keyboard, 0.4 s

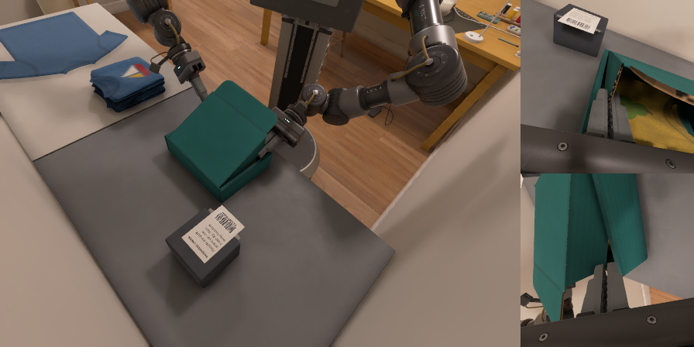R -109 526 619, 52 64 -56, -44 77 47, 3. L 55 542 446, -66 33 -67, -73 -10 67, 2. Base. Camera 625, 8 82 57, 99 -10 0

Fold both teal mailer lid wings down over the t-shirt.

R> a31 r14 s24 k3 q7 j6 z38 L> r1 z2
